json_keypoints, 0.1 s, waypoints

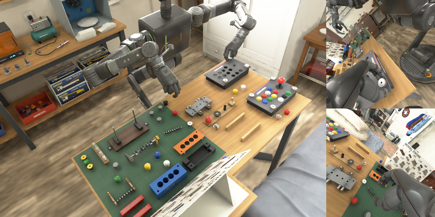R 426 -299 994, 0 0 -100, 100 0 0, 34, tips 15 24 124, 24 72 125, 7 72 125, -10 40 66, -21 40 59. L 321 265 865, 0 0 -100, 7 100 0, 32, tips 15 -23 124, 24 -70 125, 6 -70 126, -10 -40 64, -21 -39 59. Base. Camera 1110 -812 1735, -59 39 -70, 63 77 -10
{"right": {"points": [425.3, -299.5, 1113.7, 399.0, -299.2, 993.6, 452.8, -299.0, 993.8], "thumb": [15.3, 23.5, 124.1], "index": [23.6, 72.1, 125.1], "middle": [6.6, 72.4, 124.9], "ring": [-10.3, 40.2, 65.9], "little": [-21.4, 39.6, 59.3]}, "left": {"points": [320.7, 265.7, 985.3, 322.9, 290.9, 865.2, 319.4, 239.4, 865.4], "thumb": [14.6, -23.4, 124.3], "index": [24.0, -69.8, 125.4], "middle": [6.0, -70.4, 125.7], "ring": [-10.3, -40.3, 64.3], "little": [-21.3, -38.7, 59.4]}, "base": [0.0, 0.0, 0.000]}

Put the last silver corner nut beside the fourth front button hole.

{"right": {"points": [460.5, -288.8, 1073.7, 432.3, -293.3, 953.7, 488.4, -283.6, 953.7], "thumb": [14.6, 20.4, 124.6], "index": [23.7, 72.7, 125.2], "middle": [6.6, 73.0, 124.9], "ring": [-9.9, 40.3, 66.3], "little": [-21.4, 38.9, 59.3]}, "left": {"points": [320.6, 265.6, 1005.3, 319.8, 291.1, 885.2, 322.5, 239.1, 885.4], "thumb": [14.8, -23.5, 124.3], "index": [24.0, -69.2, 125.5], "middle": [5.9, -70.2, 125.6], "ring": [-10.3, -40.3, 66.0], "little": [-21.0, -38.7, 59.8]}, "base": [-0.1, -0.2, 0.000]}
